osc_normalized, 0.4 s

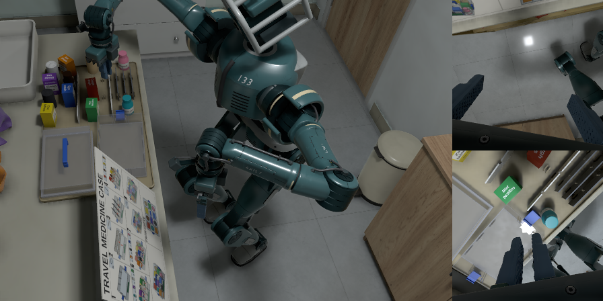R 400 -296 1018, 0 0 -100, -85 -52 0, 13. L 381 268 1022, 0 0 -100, -72 -69 0, 110. Base. Camera 782 780 2008, -42 -48 -77, -82 57 9

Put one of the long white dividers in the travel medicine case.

[-0.093, -0.237, -0.228, 0.000, 0.006, -0.456, 0.76, 0.001, -0.001, 0.000, -0.001, -0.004, -0.006, -1.00, 0.000, 0.000, 0.000]
